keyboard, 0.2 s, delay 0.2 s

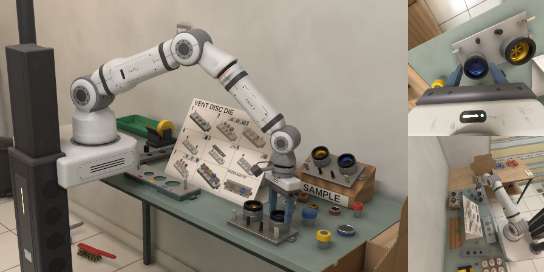R 229 676 1392, -1 100 0, -47 -1 88, 64. Base. Camera 740, 0 30 95, 100 -2 0

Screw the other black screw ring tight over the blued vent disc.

> a1 q24
